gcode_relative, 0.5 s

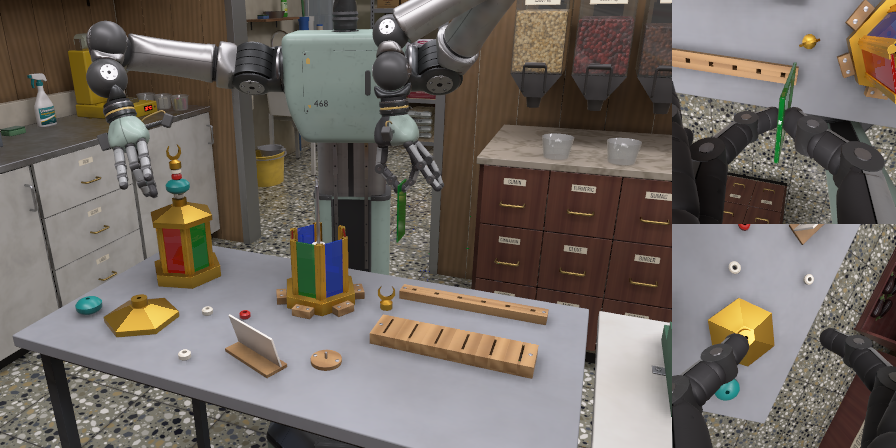R 520 -360 1135, 26 35 -90, 91 22 35, 53, tips 0 -36 145, 23 103 129, 0 35 147, -23 103 129. L 407 142 1115, 13 10 -99, -26 -96 -13, 0, tips 0 7 144, 23 -85 143, 0 -8 146, -23 -79 144. Base. Camera 1613 140 1489, -93 -10 -36, -10 99 -2

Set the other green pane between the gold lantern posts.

T1 G91 G1 X0.0 Y0.0 Z0.0 A0.0 B0.0 C0.0 S53.3
T2 G91 G1 X-35.1 Y-86.1 Z23.9 A0.0 B-0.1 C-50.0 S0.6
